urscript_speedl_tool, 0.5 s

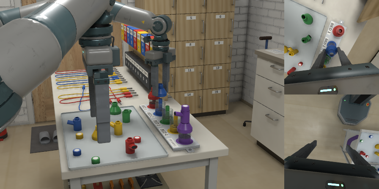R -92 289 693, 0 100 0, -23 0 97, 128. L 66 432 1353, 0 100 0, 70 0 72, 48. Base. Camera 540, 0 31 95, 100 1 0

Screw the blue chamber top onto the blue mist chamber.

speedl(in_tool([0.000, 0.000, 0.000, 0.00, 0.00, 0.00]), a=5) # right
rq_move(0) # right
speedl(in_tool([-0.001, -0.001, 0.013, 0.00, 0.00, 0.00]), a=5) # left
rq_move(178) # left
set_base([0.000, 0.000, 0.000])
